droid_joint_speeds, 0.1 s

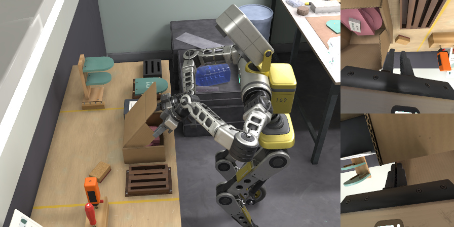R joints 76 15 -97 107 -1 -84 93, 534 33 122, 95 13 -27, -14 99 -1, 2. L joints 132 73 -118 128 71 -70 49, 460 289 211, 66 3 -75, 12 98 14, 15. Torso joints 354. Base. Camera 277 1446 1277, 8 -77 -64, -100 -7 -4

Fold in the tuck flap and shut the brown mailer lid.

[0.00, 0.00, 0.00, 0.00, 0.00, 0.00, 0.00, 1.00, 0.12, 0.13, 0.10, -0.31, 0.41, -0.08, -1.22, 0.51, 0.000, 0.000, 0.000, 0.00]
